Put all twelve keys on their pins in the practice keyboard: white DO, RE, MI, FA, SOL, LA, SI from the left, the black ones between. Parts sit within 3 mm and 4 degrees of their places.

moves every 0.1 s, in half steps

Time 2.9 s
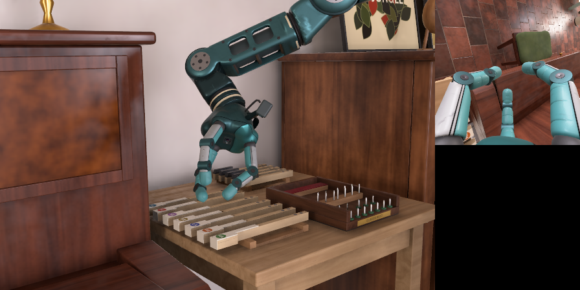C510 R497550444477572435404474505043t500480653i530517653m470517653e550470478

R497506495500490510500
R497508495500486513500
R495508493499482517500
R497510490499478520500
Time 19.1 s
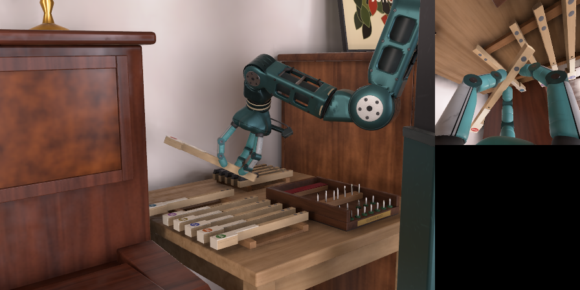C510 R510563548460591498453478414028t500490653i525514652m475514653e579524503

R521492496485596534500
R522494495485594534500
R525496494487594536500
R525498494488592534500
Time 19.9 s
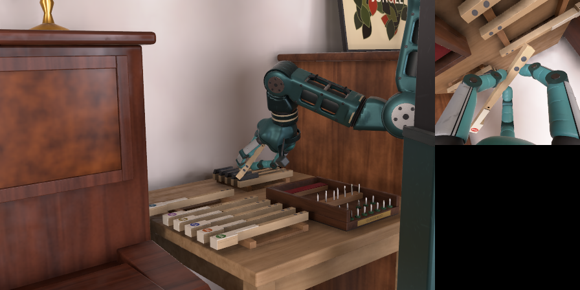C510 R520561547453568556428434521028t500490653i525514652m475514653e592528494

R522498497487590533500
R522498497485592532500
R522498497481594531500
R524498496476594530500
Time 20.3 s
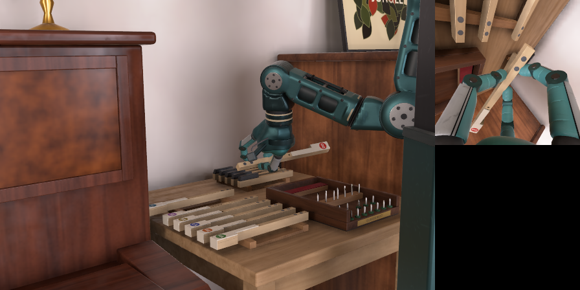C510 R526561546487569571483428567028t500490653i525514652m475514653e590527494

R525498494473594527500
R528500494467594525500
R531502497458590523500
R538504497450586521500
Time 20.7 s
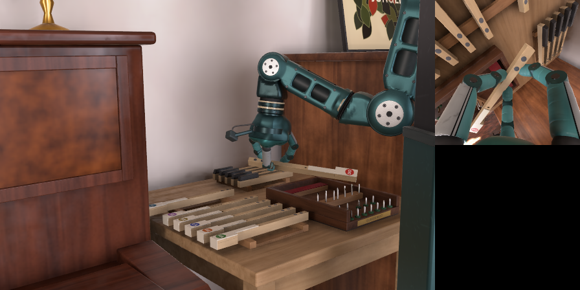C510 R532562544512584552538447576028t500490653i525514652m475514653e587527497

R544508497443576523500
R547514496441564529500
R543518494447548532500
R535520492458534530500
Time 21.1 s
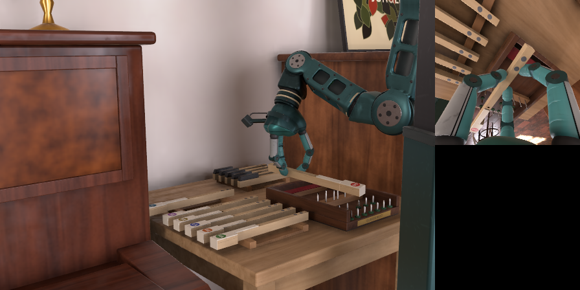C510 R541565542505599510576490564028t500490653i525514652m475514653e591527500

R521520493475520521500
R508518496490508510500
hold
R497504500500500500500
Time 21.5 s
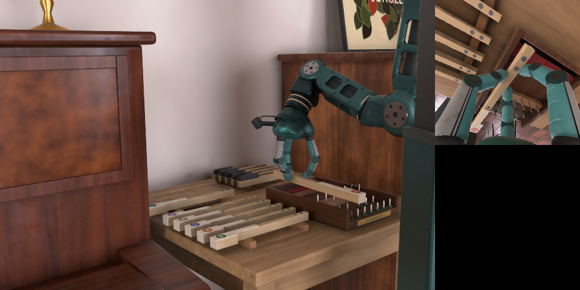C510 R543568541498600502580501559028t500490653i525514652m475514653e595527498

hold
hold
R503502500502500497500
R501506498502500494500
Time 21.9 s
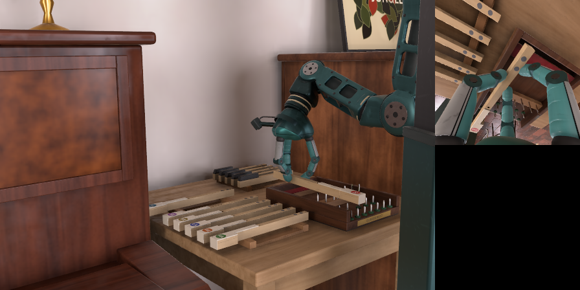C510 R543569541499600503580499559028t500490653i525514652m475514653e595527498

R500508497
R498508499
R500510500
R502510501
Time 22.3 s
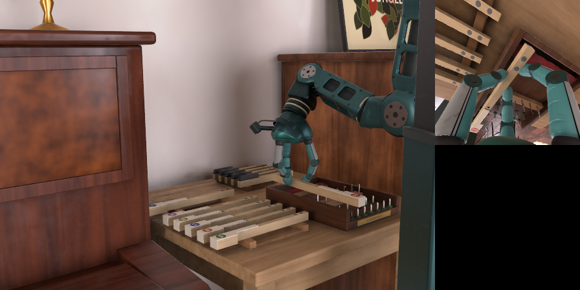C510 R543571541500600503580498559028t500490653i525514652m475514653e595528498

R502510501502500501500
R501512498
R501518498502500501500
R501520498
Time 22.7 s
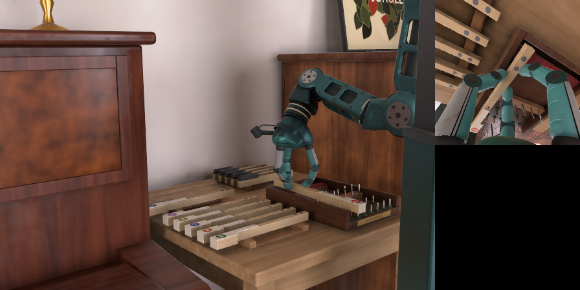C510 R543574541500600504580498559028t500490653i525514652m475514653e596528497

R500514500502500501500
hold
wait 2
Rt500496499i505503500m495503500
Ri504502499m496502499
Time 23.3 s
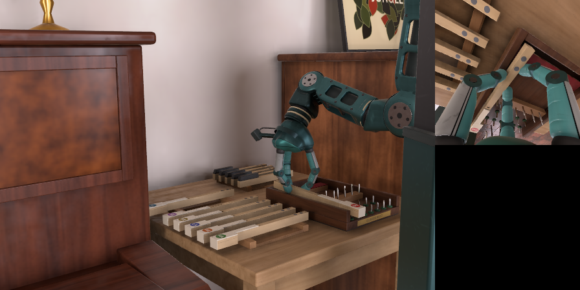C510 R543575541499600504580498559029t500489653i525514652m475515653e596528496

Rt500496499
Rt500496499i505503500m495503500
R500500500t500493501i503502501m497502501
Rt500495501i501501501m499501501
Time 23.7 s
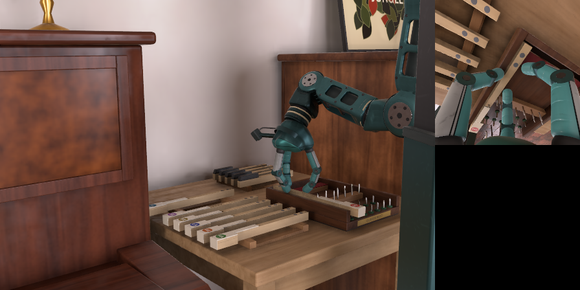C510 R543575541499600504580498559042t500483652i530518652m469518652e596528496

hold
hold
hold
R500490500
R500478500502496501500
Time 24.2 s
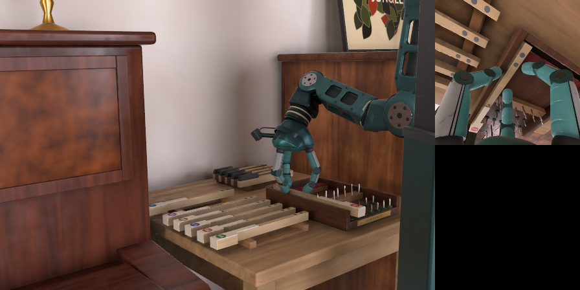C510 R543575541499600504580498559043t500480652i530517653m470517653e596528496

R498468496509484502500
R497466490519468502500
R497474482532442505500
R495486478542420508500
